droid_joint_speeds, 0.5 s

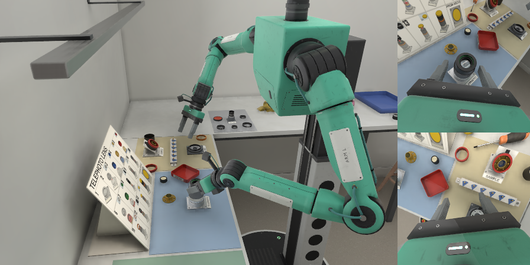R joints 54 68 -95 131 -151 51 52, 425 -244 138, 41 24 -88, 50 -87 0, 73. L joints -17 32 -24 124 -143 44 -22, 401 117 94, 50 -61 -62, -77 -63 0, 75. Torso joints 817. Base. Camera 482 1045 776, -8 -89 -44, -100 10 -1

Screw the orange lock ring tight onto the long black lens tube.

[0.18, 0.20, -0.21, -0.15, 0.65, -0.25, -1.17, 0.33, -0.29, 0.32, 0.49, 0.13, 0.28, -0.20, 0.16, 0.32, 0.000, 0.000, 0.000, 0.000]
